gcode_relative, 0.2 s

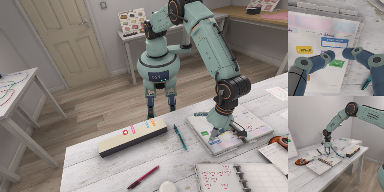R 554 226 807, -3 -7 -100, -1 -100 7, 80, tips 0 -10 148, 18 10 147, -98 57 127. Base. Camera 942 23 1353, -78 -14 -62, -6 99 -14

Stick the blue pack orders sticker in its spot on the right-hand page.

G91 G1 X-0.7 Y3.6 Z0.3 A1.4 B-1.4 C-6.5 S80.0
